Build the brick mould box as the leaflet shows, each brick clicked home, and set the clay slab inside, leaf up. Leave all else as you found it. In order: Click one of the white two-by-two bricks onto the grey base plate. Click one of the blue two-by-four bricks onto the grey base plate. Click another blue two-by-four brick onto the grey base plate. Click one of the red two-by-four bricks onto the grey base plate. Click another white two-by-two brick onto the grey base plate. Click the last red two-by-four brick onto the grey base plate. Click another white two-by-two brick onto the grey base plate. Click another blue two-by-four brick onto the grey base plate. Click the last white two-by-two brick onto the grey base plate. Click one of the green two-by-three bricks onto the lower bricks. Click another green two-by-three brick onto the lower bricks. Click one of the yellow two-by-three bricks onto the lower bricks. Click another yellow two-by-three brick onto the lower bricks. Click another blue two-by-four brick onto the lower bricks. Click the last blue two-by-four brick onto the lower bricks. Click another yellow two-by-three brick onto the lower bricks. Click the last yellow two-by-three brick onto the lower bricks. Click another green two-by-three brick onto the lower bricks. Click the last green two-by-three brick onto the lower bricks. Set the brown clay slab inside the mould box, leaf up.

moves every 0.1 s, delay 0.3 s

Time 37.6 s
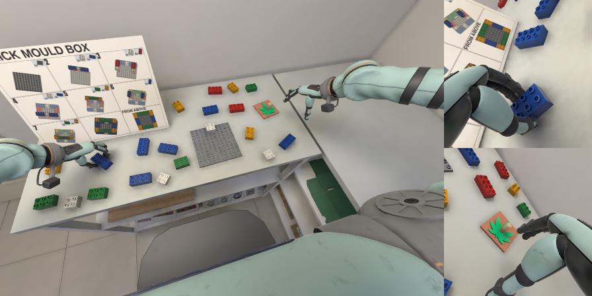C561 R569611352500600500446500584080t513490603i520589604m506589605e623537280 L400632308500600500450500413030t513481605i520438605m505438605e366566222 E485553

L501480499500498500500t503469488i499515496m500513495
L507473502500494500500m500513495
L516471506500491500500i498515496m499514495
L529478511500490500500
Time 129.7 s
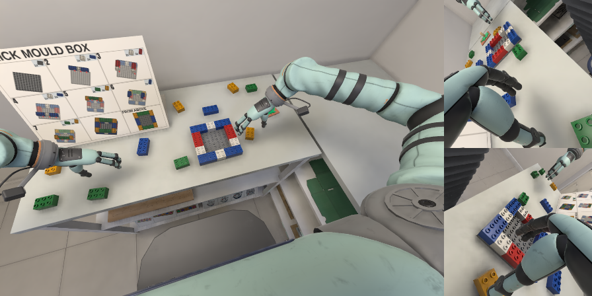C561 R528615333500600500405500470078t513494605i520584605m505585605e609562302 L415617292500600502408500461067t512500605i520421606m506422605e365548223 E485553

L496515491498507500500
L499509496
L501502499500501500500
hold
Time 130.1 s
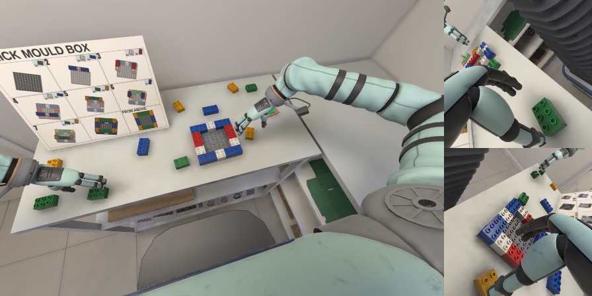C561 R528615333500600500405500470078t513494605i520584605m505585605e609562302 L408622281500600501402500482067t512500605i520421606m506422605e365546217 E485553

hold
hold
hold
L501499499
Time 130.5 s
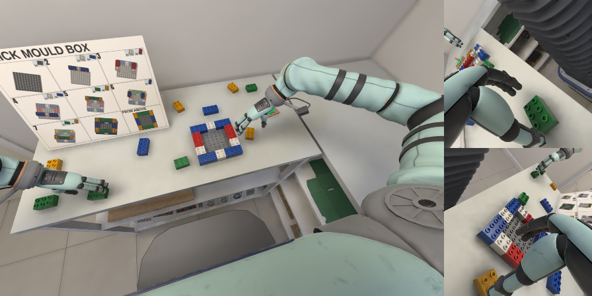C561 R528615333500600500405500470078t513494605i520584605m505585605e609562302 L408624280500600500401500485067t512500605i520421606m506422605e365548217 E485553

hold
L501498499
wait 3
L500505500500501500500t500498500i500501500
L500512500t501492501i500503501m499504500
L500515500t500498500i500501500m499502500
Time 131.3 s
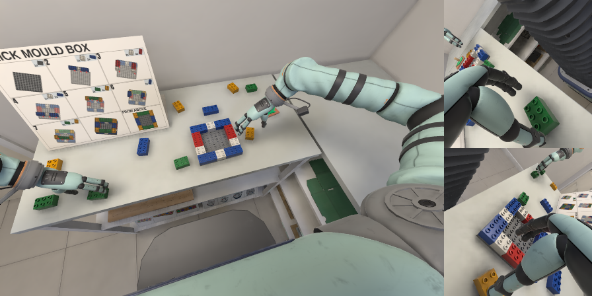C561 R528615333500600500405500470078t513494605i520584605m505585605e609562302 L408624281500600500401500485067t512500605i520421606m506422605e365548217 E485553

L500515499t500497500i500501500
L500510499t500489500i499505500m500505500
L501505499t500498500i500502500
Lt500498500i500503500m500505500
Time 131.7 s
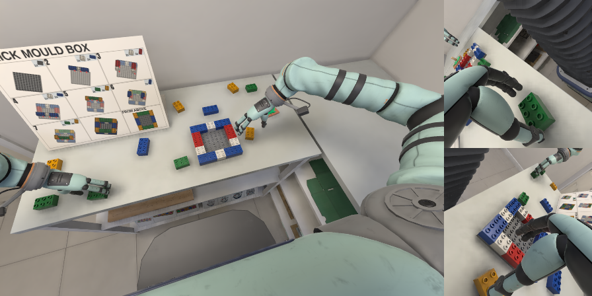C561 R528615333500600500405500470078t513494605i520584605m505585605e609562302 L408629281500600500401501486060t513496605i520423606m505424605e365552219 E485553

L500500499t500499500i500502500m500505500
L500499499t500498500m500505500
Li500503500m500505500
Lt500498500m500505500
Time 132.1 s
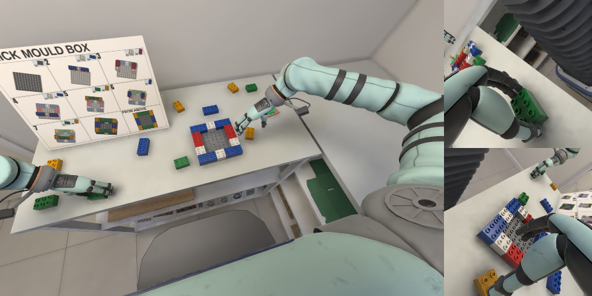C561 R528615333500600500405500470078t513494605i520584605m505585605e609562302 L408632281500600500401500486053t513492605i520426606m505428605e365554219 E485553

L501497499t500503500i500502500m501500500
L501489499i500503500m500499500
L501479500
L506471504500499500500t500503500i500503500
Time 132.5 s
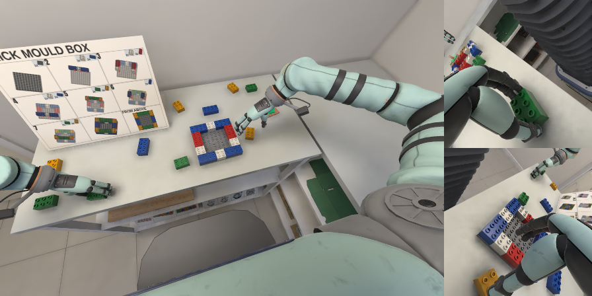C561 R528615333500600500405500470078t513494605i520584605m505585605e609562302 L408633281500600500401500486048t513491605i520429606m505433606e365554219 E485553

L514469509500498500500i500504500
L525474518500498500500i500505500
L532482523t500503500i500506500
L522490516500499499500i500506500
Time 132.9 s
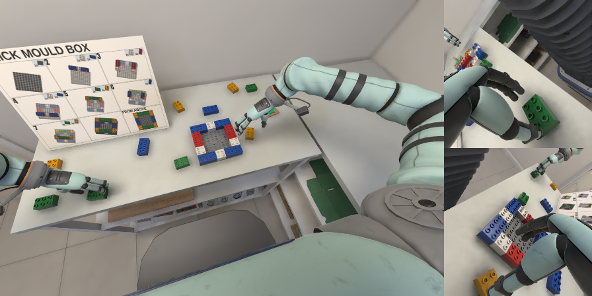C561 R528615333500600500405500470078t513494605i520584605m505585605e609562302 L409625282500600500401500485050t513494605i520432606m505432606e365549218 E485553

L508496505i500507500
Lt500503499i500507499
Li500507499
Li500507500
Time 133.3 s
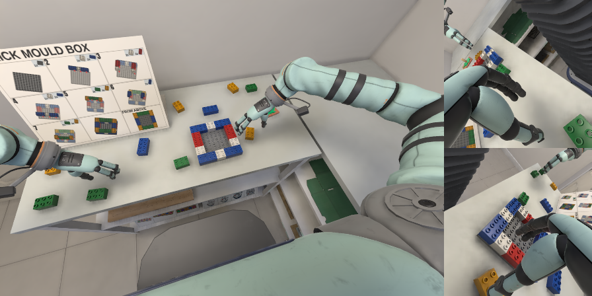C561 R528615333500600500405500470078t513494605i520584605m505585605e609562302 L419617289500600500401500483049t512497605i520438606m505432606e365551226 E485553

hold
Li500505500
Li500506500
Li500506500
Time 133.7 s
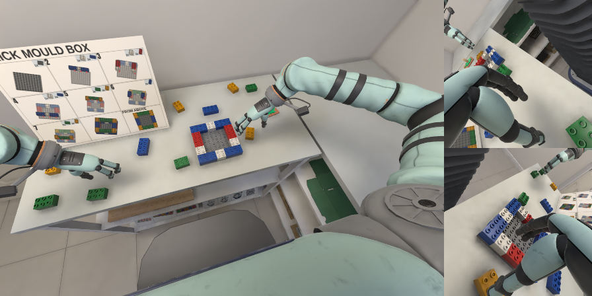C561 R528615333500600500405500470078t513494605i520584605m505585605e609562302 L420617290501600500402501483048t512499604i520446605m505432606e366551226 E485553

Li500506500
Lt500495500i500505499m500502499
Lt501483500i499507497m500508498
Lt500497501i500500499m500501500
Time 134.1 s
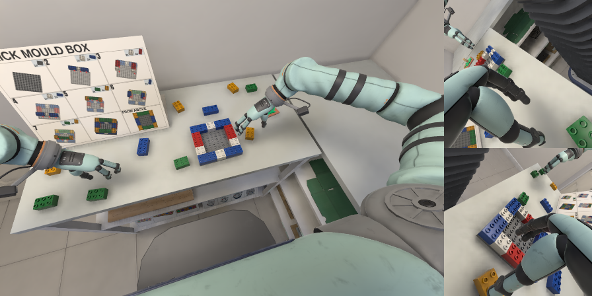C561 R528615333500600500405500470078t513494605i520584605m505585605e609562302 L420617290501600500402501483045t512499604i520452606m505432606e366551226 E485553

Lt500496500i500501500m500504500
Lt500495500m500503501
Lt500495499i500501501
Lt500493499m500504500
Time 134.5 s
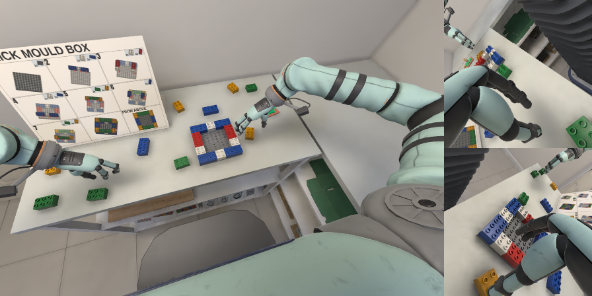C561 R528615333500600500405500470078t513494605i520584605m505585605e609562302 L419617290501600500402501483029t513490605i519459604m505437604e366551226 E485553

Lt500493500m500505500
Lt500494500m500505500
Lt500495500m500505500
Lt500494500m500505500
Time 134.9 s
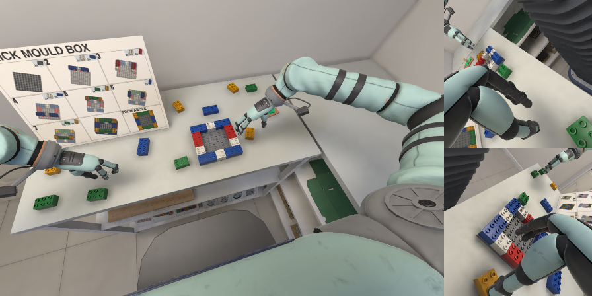C561 R528615333500600500405500470078t513494605i520584605m505585605e609562302 L420617290501600500402501483025t513486604i520458606m505440605e366551226 E485553

Lt500495500m500505500
Lt500495500m500505500
Lt500495500m500505500
Lt500495500m500505500
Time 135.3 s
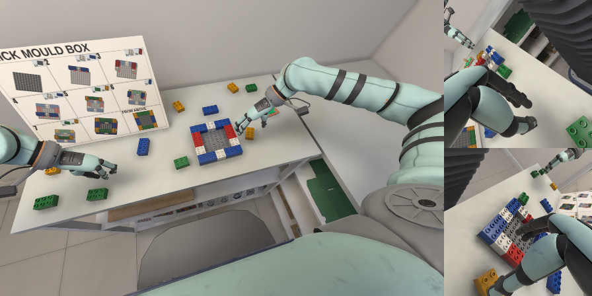C561 R528615333500600500405500470078t513494605i520584605m505585605e609562302 L420617290501600500402501483016t513480604i520458605m505445605e366551226 E485553

Lt500495500m500505500
Lt500495500m500505500
Lt500497500i500499500
L497497496t500504500i500488501m500492500
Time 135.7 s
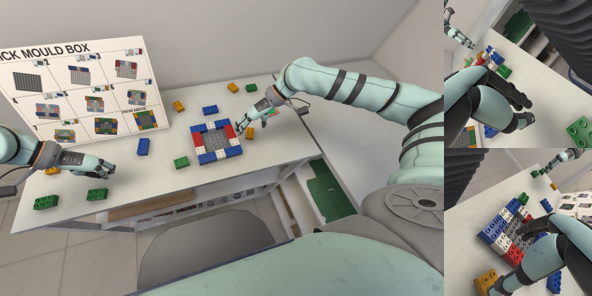C561 R528615333500600500405500470078t513494605i520584605m505585605e609562302 L420617290501600500402501483007t513474604i520458605m505451605e366551226 E485553

L491495491t500511500i501481501m500485500
L484496486t500516500i501479500m500481500
L478499482500501500500t500518500i500481499m500481500
L478505482t500519500i500481499m500481500
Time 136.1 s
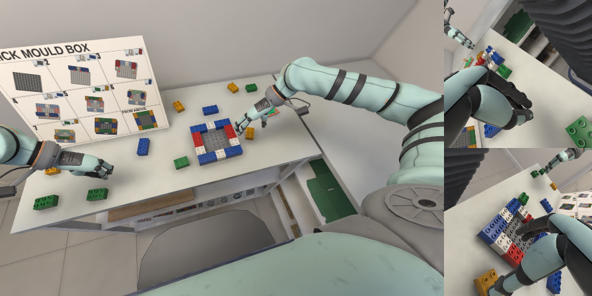C561 R528615333500600500405500470078t513494605i520584605m505585605e609562302 L419617289501600500402501483000t513470604i520458605m505456605e366551225 E485553

L482512486500501501500t500516500i500484500m500484500e500495492
L489516491i500489500
L496517496499501500500
L499512498
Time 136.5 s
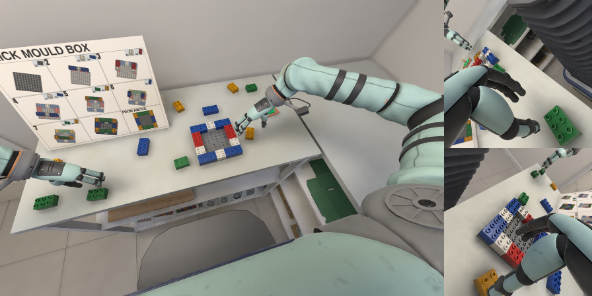C561 R528615333500600500405500470078t513494605i520584605m505585605e609562302 L411616283501600501401501483039t513486605i520435606m505435606e365546217 E485553

hold
L501499499
hold
Lt500499500
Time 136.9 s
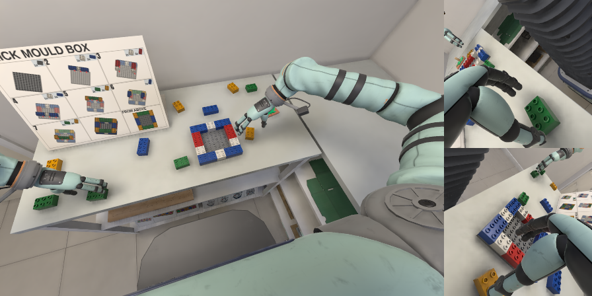C561 R528615333500600500405500470078t513494605i520584605m505585605e609562302 L407624280501600500401501485065t513499605i520422606m505422606e365548217 E485553

L500502500
L500508500501500501500t500491500i499503500m500504499
L501513499t500497500i500502500m500502500
L501515498t500494500i500503500m500503500
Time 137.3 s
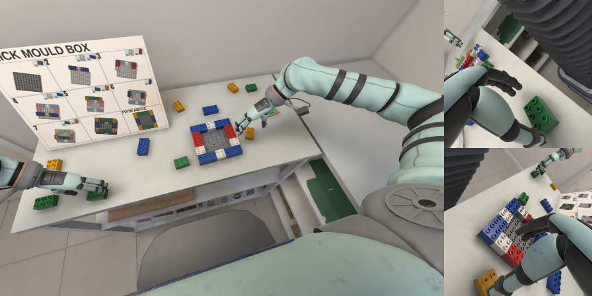C561 R528615333500600500405500470078t513494605i520584605m505585605e609562302 L407624280500600500401500485066t513500604i520422606m505422606e365548217 E485553

L500512499t500486499i500507500m500507499
L500507499t500496500i500504500m500505500
L501503499t500496500i500504500m500505500
Lt500502500i500504500m500500501
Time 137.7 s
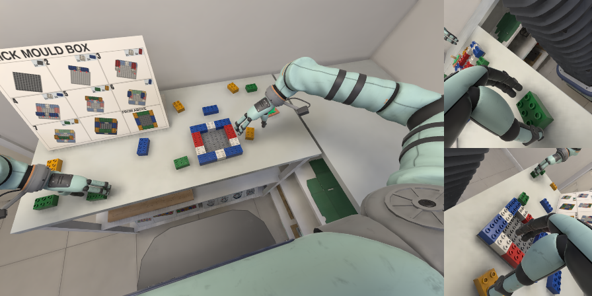C561 R528615333500600500405500470078t513494605i520584605m505585605e609562302 L407630280500600500401500485059t513495605i520424606m505424605e365551218 E485553

L500499499
Lt500501500i500504500
Lt500494500i500502500m500503500
Lt501482497i499507499m500509498
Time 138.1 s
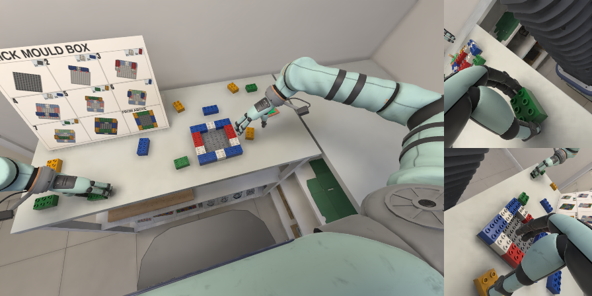C561 R528615333500600500405500470078t513494605i520584605m505585605e609562302 L408632280500600500401500485047t513489604i520429606m505429605e365553219 E485553

L501492499t502470493i499513498m500515496
L501483499t502470491i499515497m500515496
L504474502500499499500t502469491i499517497m500516496
L510468507
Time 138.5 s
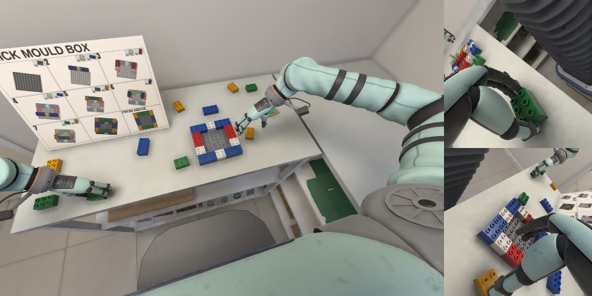C561 R528615333500600500405500470078t513494605i520584605m505585605e609562302 L407632280500600501401500485044t513487604i520431606m505431605e365553219 E485553

L520471516500498500500
L531479525t503469490
L528487521500499500500
L513494509
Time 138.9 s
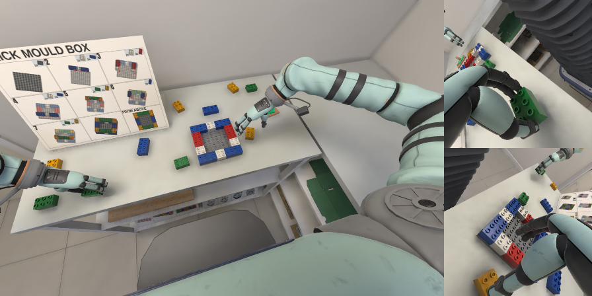C561 R528615333500600500405500470078t513494605i520584605m505585605e609562302 L409622282500600501401500484042t512486604i520432605m506432605e365548218 E485553

hold
hold
hold
hold
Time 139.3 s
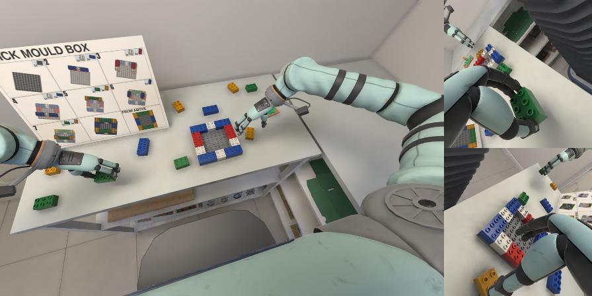C561 R528615332500600500405500470078t513494605i520584605m505585605e609562301 L419617290500600500402500482042t512486604i520432605m506431605e365551225 E485553

L518499514500498499500e503508520
L536498528e507515539
L542498533500498500500
L542498534500497500500
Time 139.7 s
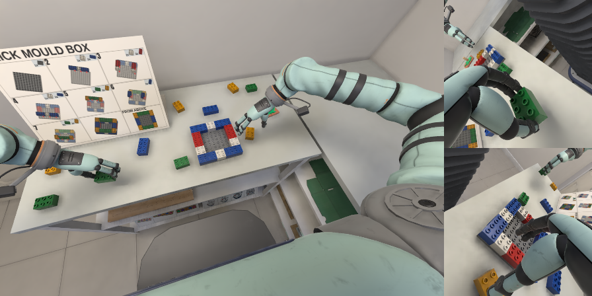C561 R528615333500600500405500470078t513494605i520584605m505585605e609562302 L419617290500600500402500482042t512486604i520432605m506431605e366551226 E485553

L542497533500497500500t504469490i498517497
L542497532501497500500
L542498532501497500500
L542498532501497500500
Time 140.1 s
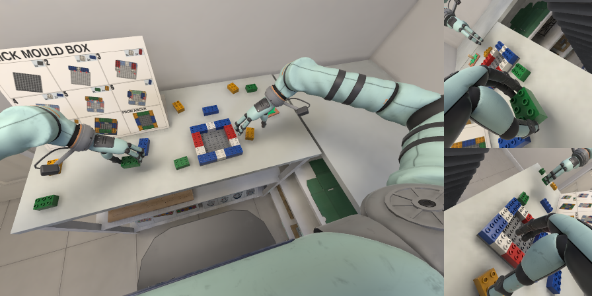C561 R528616333500600500405500470078t513494605i520584605m505585605e609562302 L436617303501600499402500478042t512486604i520432605m506431605e370558244 E485553

L542498533501497500500
L541498533501497500500
L541498533501497500500
L541498532501497500500
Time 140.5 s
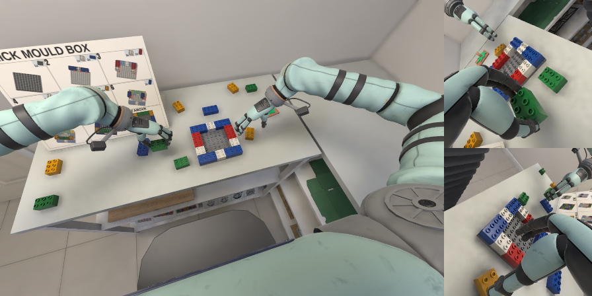C561 R528615333500600500405500470078t513494605i520584605m505585605e609562302 L452617316500600499403500475042t513486604i520432605m506432605e381563263 E485553

L539498530502497500500
L535499527
L529504522501498499500
L522510517501498499500e528506512
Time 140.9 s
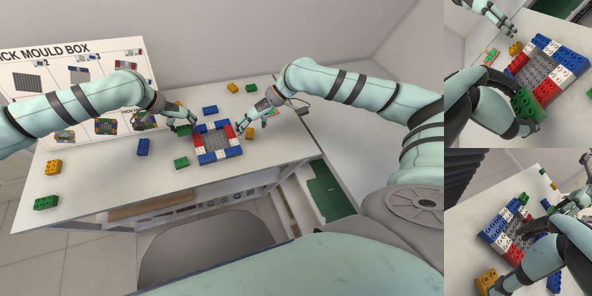C561 R528616332500600500405500470078t513494605i520584605m505585605e609562301 L470617331500600498404500471042t514486604i520432605m506432605e397565279 E485553

L512514509
L503515502
L500509499501499500500
hold
